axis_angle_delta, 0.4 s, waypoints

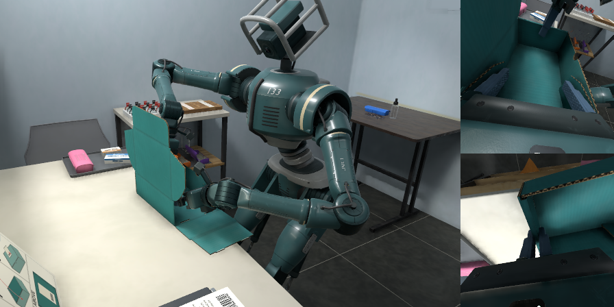R 445 -122 864, 25 3 -97, -11 99 0, 9. L 423 64 849, 9 -90 -42, -99 -11 1, 109. Base. Camera 848 943 1374, -50 -78 -37, -85 53 3

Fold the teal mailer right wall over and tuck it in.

right position: -0.1 0.0 0.0; rotation: -0.48 0.71 -0.51 0.2; gripper: 0.0
left position: -0.4 5.0 0.0; rotation: 0.68 0.09 -0.73 0.4; gripper: 10.1
base: 0.0 0.0 0.0
